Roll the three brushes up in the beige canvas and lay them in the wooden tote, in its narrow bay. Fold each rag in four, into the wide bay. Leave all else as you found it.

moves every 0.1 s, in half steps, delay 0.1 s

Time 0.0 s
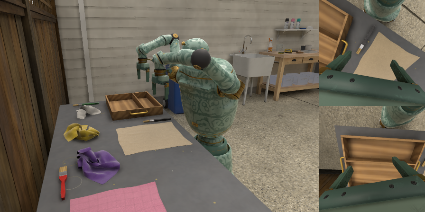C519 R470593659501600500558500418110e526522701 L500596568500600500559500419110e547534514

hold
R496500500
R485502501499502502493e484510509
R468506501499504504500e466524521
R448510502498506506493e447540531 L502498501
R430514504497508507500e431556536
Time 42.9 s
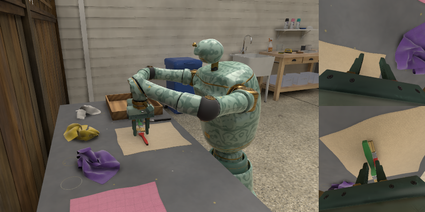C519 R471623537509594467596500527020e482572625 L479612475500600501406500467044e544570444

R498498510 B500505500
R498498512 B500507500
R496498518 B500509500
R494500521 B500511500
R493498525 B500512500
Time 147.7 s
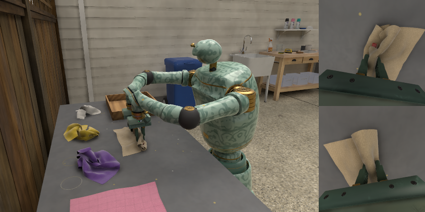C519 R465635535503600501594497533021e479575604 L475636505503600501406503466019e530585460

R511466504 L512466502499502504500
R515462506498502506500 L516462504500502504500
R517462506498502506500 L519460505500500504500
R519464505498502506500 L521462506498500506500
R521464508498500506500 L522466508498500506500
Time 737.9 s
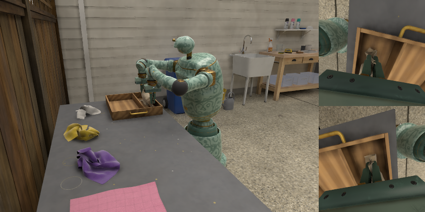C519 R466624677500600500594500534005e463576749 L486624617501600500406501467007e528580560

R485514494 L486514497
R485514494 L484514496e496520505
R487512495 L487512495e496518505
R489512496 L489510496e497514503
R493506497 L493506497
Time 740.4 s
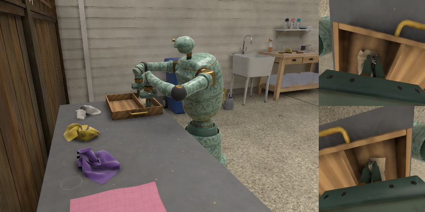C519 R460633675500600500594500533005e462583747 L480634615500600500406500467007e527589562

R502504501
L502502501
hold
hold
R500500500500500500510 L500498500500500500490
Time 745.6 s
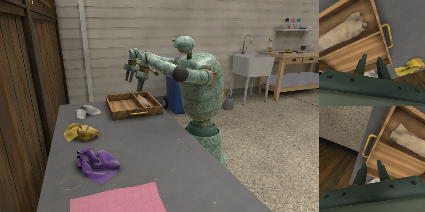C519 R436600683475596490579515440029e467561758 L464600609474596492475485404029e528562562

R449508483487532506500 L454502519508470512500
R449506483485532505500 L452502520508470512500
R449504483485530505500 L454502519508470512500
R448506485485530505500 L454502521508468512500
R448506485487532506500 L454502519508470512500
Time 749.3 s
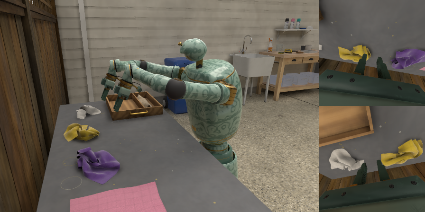C519 R412604578460591487533500405029e467565649 L442602522460591487532500405029e517562482

B509529500
B507523500
B505516500
B503509500
hold
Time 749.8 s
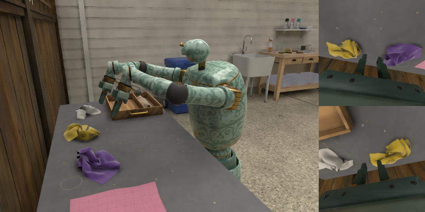C519 R413604562460591487533500406029e468565633 L443602506460591487532500405029e518562466

hold
hold
hold
R496504499
R491512496
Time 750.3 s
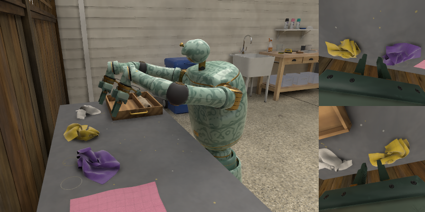C519 R413604562460591487533500405029e468565633 L443602506460591487532500405029e518562466

R481522493
R474530490
R466542489
R460548487500500500500
R459550484
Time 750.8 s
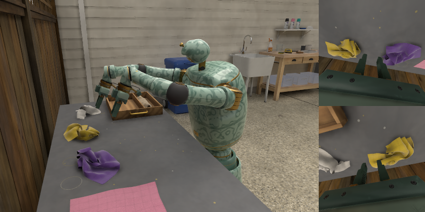C519 R407611560461591487533500405029e467570629 L443602506460591487532500405029e518562466

R457548484
R459550484
R458550486
R462544488
R468536488
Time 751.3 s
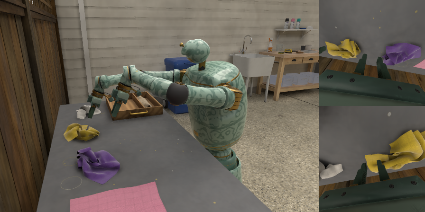C519 R396625556462591487533500406029e466578617 L442602506460591487532500405029e518562466

R478526492
R487516495
R494506498500500500500
R498500499
hold
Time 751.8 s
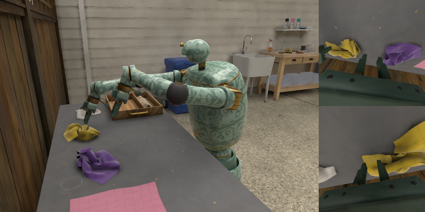C519 R390631553462591486533500406029e467582608 L442602506460591487532500405029e518562466

hold
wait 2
R500500500
R498502499
R494506498
R493510497
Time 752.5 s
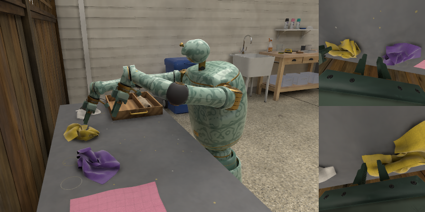C519 R390632553462591487533500406029e467582607 L442602506460591487532500405029e518562466

R493514495501498503500
R495516496
R496514499
R498510499
R500506500
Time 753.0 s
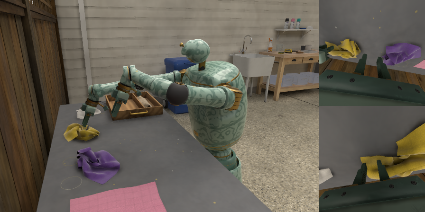C519 R388635552461591487534500406029e468584603 L442602506460591487532500405029e518562466

R502504501
hold
hold
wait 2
R500502500
R500504500
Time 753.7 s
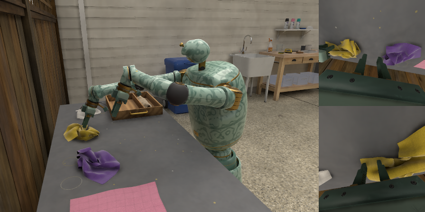C519 R388637552461591487534500406029e468584603 L442602506460591487532500405029e518562466

R502506501
R502506501
R502506501
hold
hold
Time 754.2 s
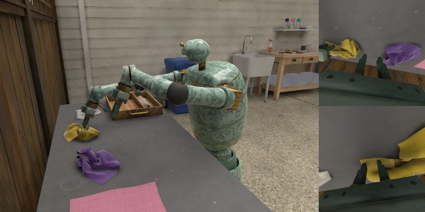C519 R388638552461591486533500406029e468585603 L443601506460591487532500405029e518562466

hold
hold
R502506501501500498493
hold
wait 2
R502504501500500500495
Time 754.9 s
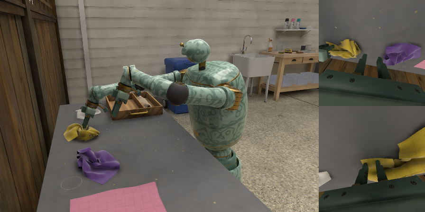C519 R388638552461591486533500406022e468585602 L443601506460591487532500405029e518562466

hold
R501506503
hold
R501506503501500498495
hold
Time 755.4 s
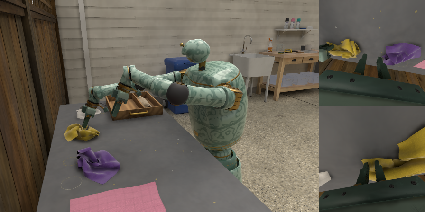C519 R388638552461591486533500406017e468585603 L443601506460591487532500405029e518562466

hold
R500506500502500501500
R500506500502500501496
hold
R501504503
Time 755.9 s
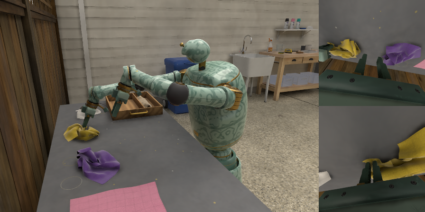C519 R388638552461591487533500406007e468585602 L443601506460591487532500405029e518562466

R501506503
R501506503500500500497
hold
R500506500501500498497
hold
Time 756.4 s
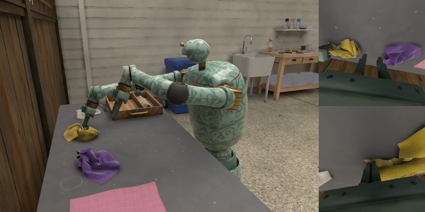C519 R388637552461591486533500406002e468585603 L443601506460591487532500405029e518562466

hold
R502506501500500500504
hold
hold
hold
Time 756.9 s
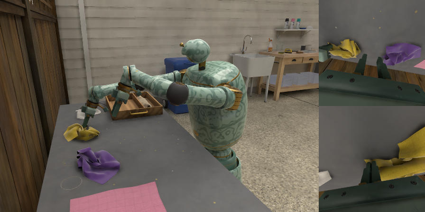C519 R388637552461591487533500406002e468585602 L443601506460591487532500405029e518562466

hold
R501504503 L497502501
R500500504500500500500 L492506503
R502492507499500502500 L487512506
R502482511499500504500 L484516509
R503476516496498505500 L481520510499498502500
R503474520495494509500 L481520510
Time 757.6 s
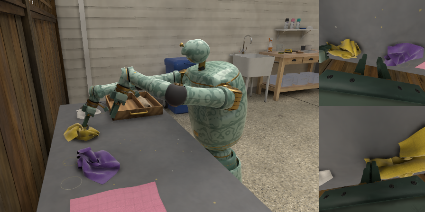C519 R388636553460590486533501406002e467584606 L440604507461591487532500405029e516564468

R502478529494490511500 L483518506
R502480533493486512500 L485516505
R504482536492484514500 L488514504
R506484536494484515500 L489512502
R506486534495484513500 L492510503
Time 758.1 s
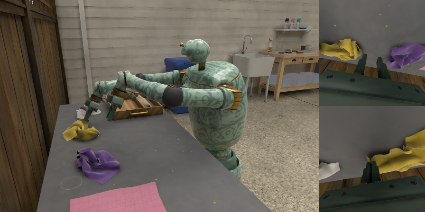C519 R388630561452585477542499409002e466584625 L435609509460591486533500406029e513567472

R504488529494486511500 L492510503
R503490520495490509500 L495508502
R502494511498494506500 L497504501
R502496505
hold
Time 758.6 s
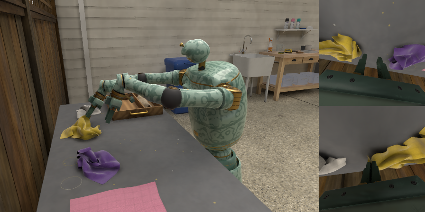C519 R389628567448579468552500414002e468586638 L433611509460591486533500406029e512569473

hold
hold
R501498496
R504498491 B500498499
R504500482499498502500 B500496497
R507500477 B501494495
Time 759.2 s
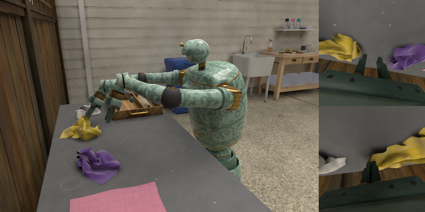C519 R389628567448579469551500414002e467586637 L433611510460591486533500405029e512569474

R508500467500496500500 B501492493
R509498459 B501490492
R511498453500496500500 B501488491
R513498447500496500500e494492466 B501486490
R513498443500496500500 B501485490
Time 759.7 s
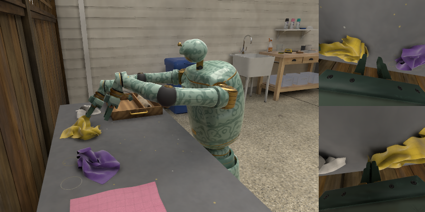C519 R389628567448579468552500414002e466586639 L429611519460591487530500405029e508569480

R513496438500496500500 B501485489
R514498435500494500500 B501484488
R516498435499494502500 B501484487
R516498435497494501500 B501483487
R515498437 B501484488
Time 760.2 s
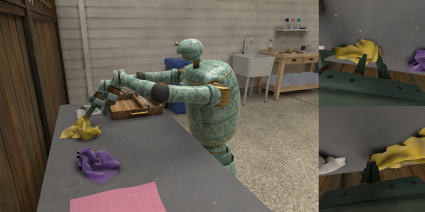C519 R389628567447579468552500414002e464585640 L424611534459591489526500403029e501569491

R514498439500496500500 B501485489
R513498443502496501500 B501485489
R512498447500496500500 B500486490
R511498455500496500500 B500488491
R510498461499496502500 B501490493
